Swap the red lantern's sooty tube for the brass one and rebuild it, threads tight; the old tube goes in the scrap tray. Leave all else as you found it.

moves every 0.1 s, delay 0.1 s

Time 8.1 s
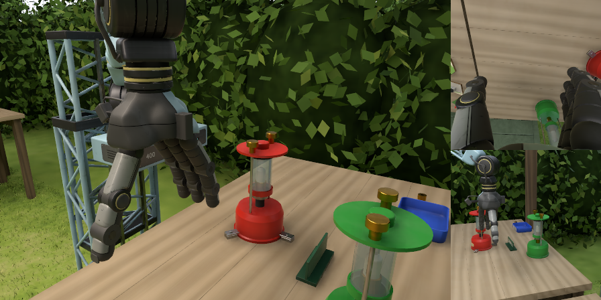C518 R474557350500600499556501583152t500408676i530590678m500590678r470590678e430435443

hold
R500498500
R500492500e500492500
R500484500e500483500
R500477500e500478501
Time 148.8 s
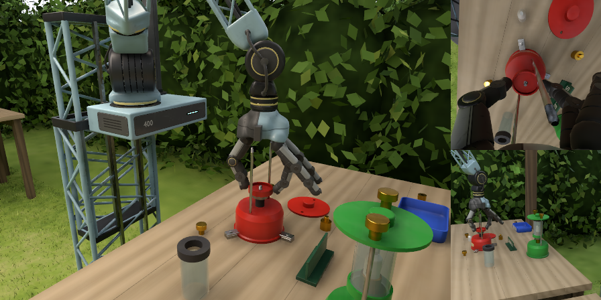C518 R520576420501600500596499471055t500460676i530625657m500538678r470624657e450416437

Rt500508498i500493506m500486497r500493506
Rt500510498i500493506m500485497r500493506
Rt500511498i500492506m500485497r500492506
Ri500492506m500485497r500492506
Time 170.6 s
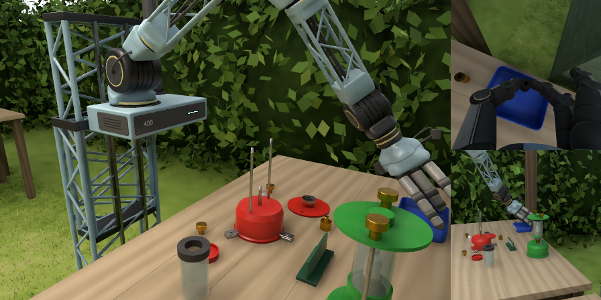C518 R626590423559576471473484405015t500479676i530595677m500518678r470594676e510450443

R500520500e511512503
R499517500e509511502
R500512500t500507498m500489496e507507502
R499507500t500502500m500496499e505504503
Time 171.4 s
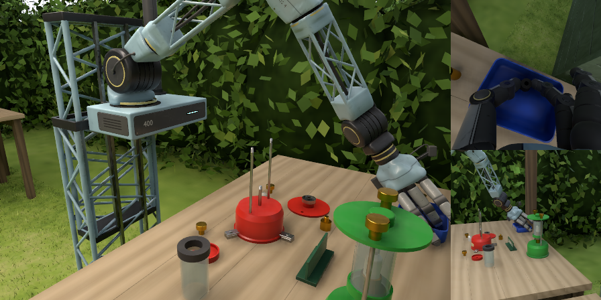C518 R627600423559576471473484405018t500479676i530595677m500520678r470594676e516456446

R499501500t500496500m500502499
Rt500491500i500510495m500507499r500510495
Rt500490501i500517491m500507500r500520489
Rt500489501i500517490m500505501r500520489
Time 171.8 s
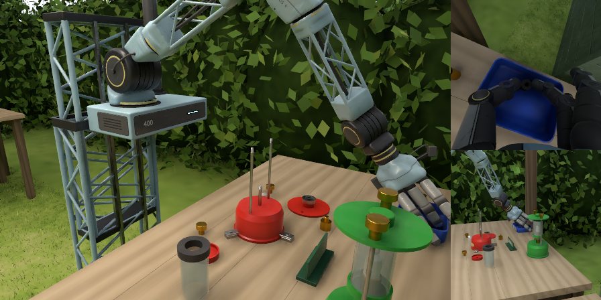C518 R627600423559576471473484405022t500477675i530597676m500523677r470596675e516456446

R500499500t500491501i500514490m500501500r500518488
R500491500t500492501i500511491r500512491e501491513
R500481501500501500500i500511491m500499500e502483523
R500473502499503499500t500502500r500504496e500478527
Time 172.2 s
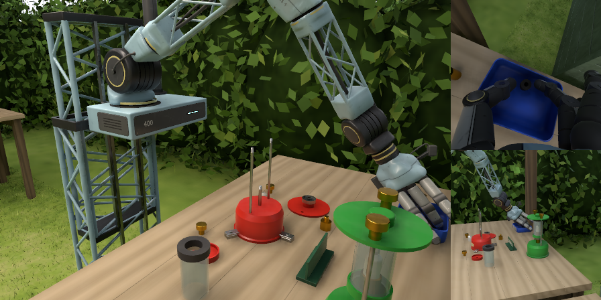C518 R627598423559576471473484405036t500467676i530616663m500527678r470620661e516454448

R501472503499507499500t500505500e500480525
R504480509499514499500e507487531
R506488515499520498500i500501499e516495540
R509492520498524498500e521501544
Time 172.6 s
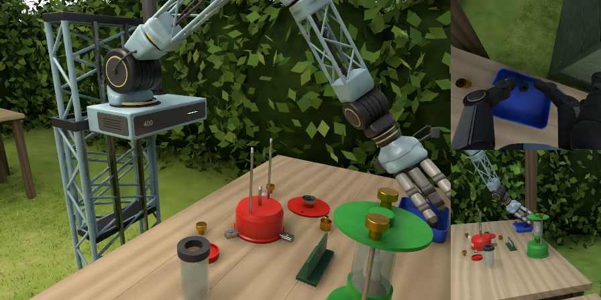C518 R627588425556574464462485409033t500470676i530624658m500526678r470624657e517446459

R510494524497527498500r500501500e524509542
R511497528496528498500e525517538
R513500531496530498500e528527536
R515502534495533498500e532539536
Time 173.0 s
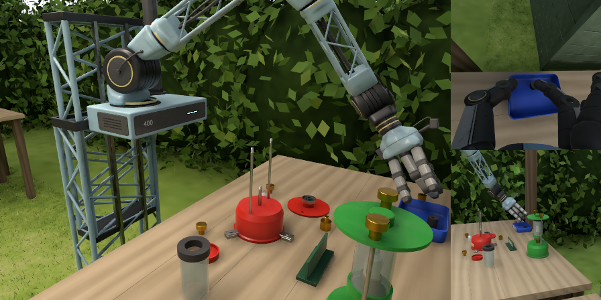C518 R631585434542571443430485430032t500471676i530624657m500526678r470625656e526449476

R514505534495533498500e533547534
R512508530495529499500
R511508525496526500500
R510508521496523500500
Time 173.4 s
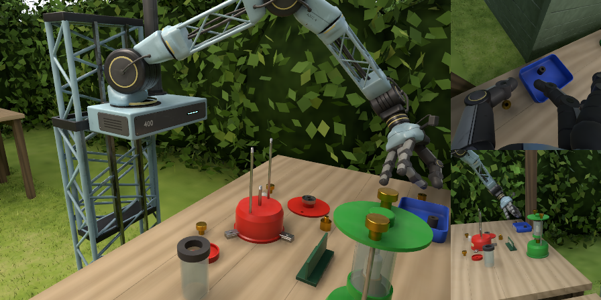C518 R637586447513566426406485470032t500471676i530624657m500526678r470625657e539467489

R508509517496520500500
R507511514496518500500
R506511510497516500500
R504512506498512500500
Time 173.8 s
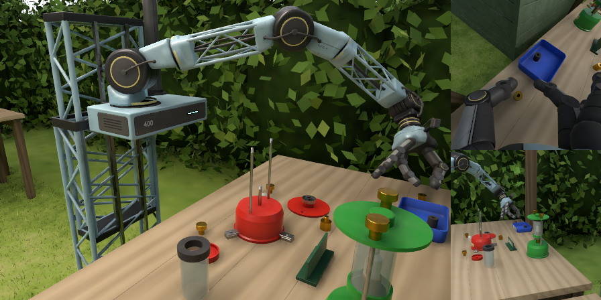C518 R640589455488562423401484502032t500471676i530624657m500526678r470625657e548490498

R501511502498508500500
R500509501
R500506500499501500500
hold
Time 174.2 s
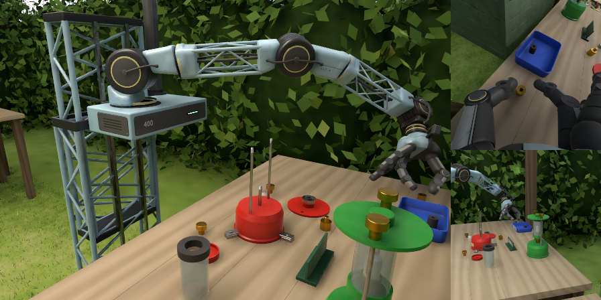C518 R641594457478561424403484516032t500471676i530624657m500526678r470625657e550506502

hold
hold
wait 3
R500501500
R502505501
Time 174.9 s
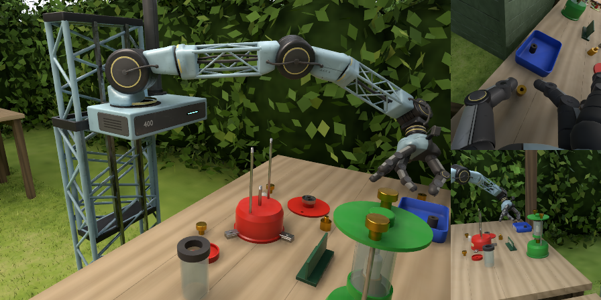C518 R641595457478560424403484516032t500471676i530624657m500526678r470625657e550507502

R504510503
R503513502
R501512501t500501500m500499500
R500509500t500505500m500495500
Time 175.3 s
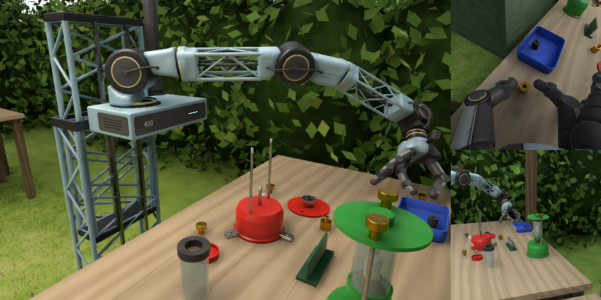C518 R642598458477560424403484516032t500471676i530624657m500526678r470625657e551513503

R500506500
Rt500505500m500495500
Rt500505500m500495500
Rm500495500
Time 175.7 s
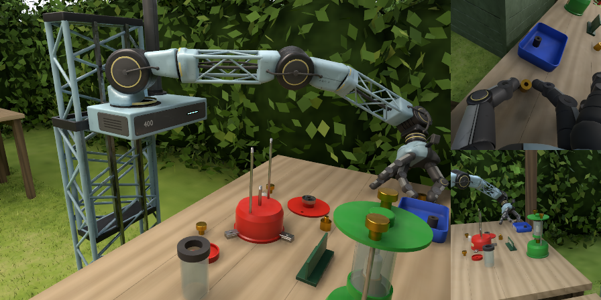C518 R642601458478560423403484516023t500475676i530624657m500522678r470625657e551515503

Rt500505500m500495500
R499500500501500500500t500501500m500498499
R498491500501501500500t500504498i500497503m500493497r500497502
R495480498500503500500t500508497i500493506m500487495r500493506
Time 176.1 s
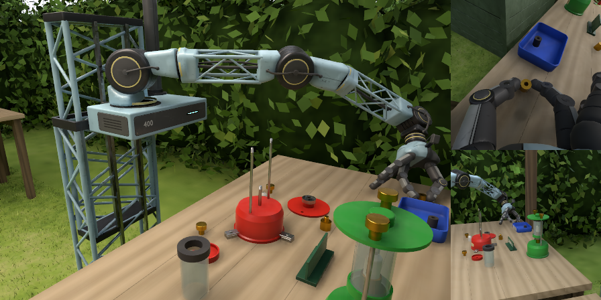C518 R642601458478561424402485516018t500478676i530624657m500519679r470625657e551515503

R486467495500506500500i500493506r500493506
R476461493500508500500t500505498i500492506m500493497r500492506
R469458490500509500500t500506498i500492506m500492497r500492506
R464460488500509501500t500507497i500492506m500490496r500492506e487446479
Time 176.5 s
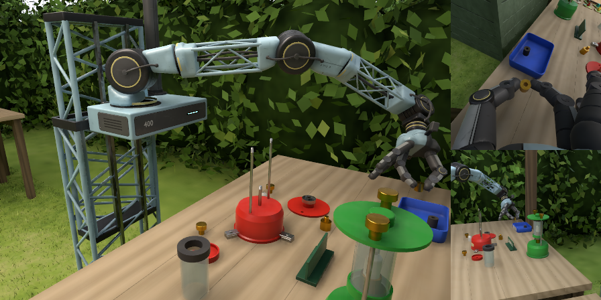C518 R636589456473561425404485523016t500478676i530617663m500517677r470617664e550500500

R461462488501509501500t500508497i500492505m500489496r500492505
R459463487501509501500t500509497i500492505m500487495r500492505
R458465487500509501500i500492505r500492505
R458467487500510501500i500492505r500492504
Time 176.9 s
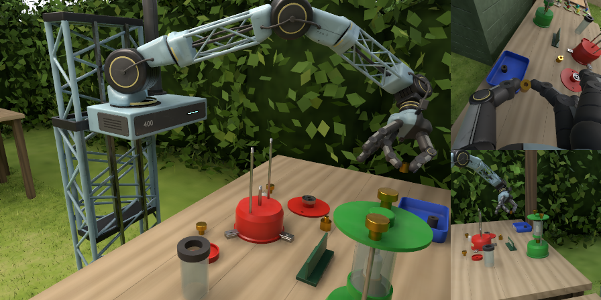C518 R622575451465561429407485533016t500478675i530608669m500517677r470608670e543476492

R456469485500510500500i500493503
R455469485500509500500
R454470486501509501500i500497501r500495502
R454472486501510501500i500497501
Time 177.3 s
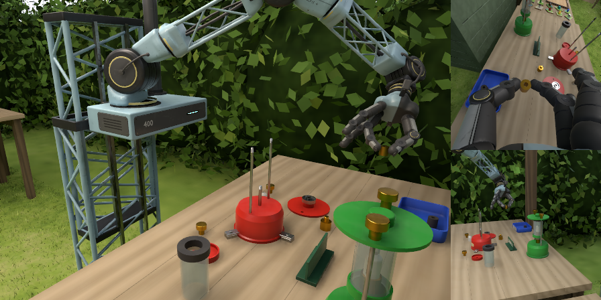C518 R601559445456561434412486546015t500479675i530598675m500517677r470599675e533456486

R454474485500510501500
R452476485500510501500
R452477485500510501500
R451479483500510501500
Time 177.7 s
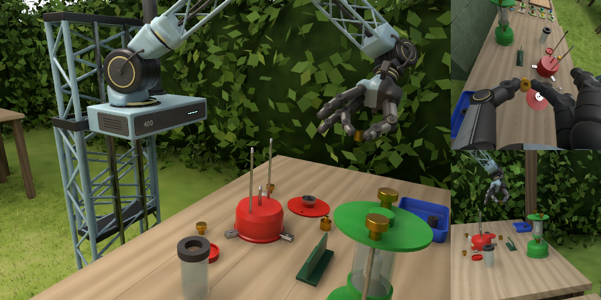C518 R580548439447561441419485557015t500479675i530595676m500517677r470595676e521441481

R450482484501510501500
R449485484500510501500
R448488483500510501500
R448493483500511500500
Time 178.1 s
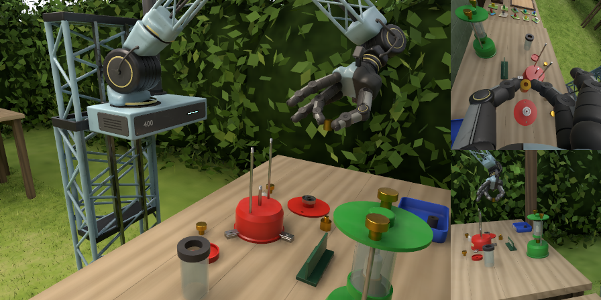C518 R561541433440561448427485566015t500479675i530595676m500517677r470595676e509428477

R448500483500511500500
R450508483500511501500
R454520485501511501500
R460531487501510500500
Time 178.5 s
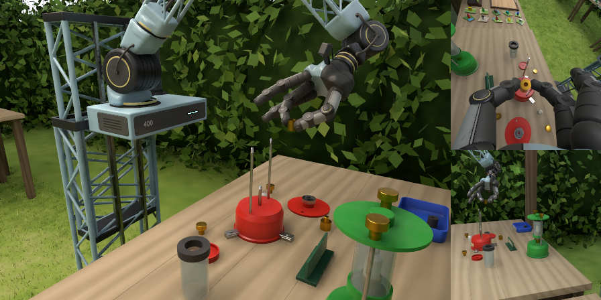C518 R536540425432561459439485578015t500479675i530595676m500517677r470595676e499421473

R471540490500509500500
R482546494500507500500
R491543496500505500500
R496534498
